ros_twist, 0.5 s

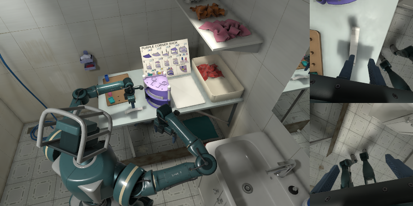R 381 -202 227, 0 0 -100, -18 -98 0, 110. L 580 163 106, 0 -1 -100, -76 -65 1, 33. Base. Camera -153 -491 1165, 57 36 -74, 48 -88 -6

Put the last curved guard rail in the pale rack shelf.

right_twist: {linear: {x: 0.000, y: 0.000, z: 0.000}, angular: {x: 0.00, y: 0.00, z: 0.00}}
right_gripper: {position: 0.110}
left_twist: {linear: {x: 0.024, y: 0.032, z: -0.070}, angular: {x: 0.01, y: 0.00, z: 0.14}}
left_gripper: {position: 0.038}
cmd_vel: {linear: {x: 0.000, y: 0.000}, angular: {z: 0.000}}
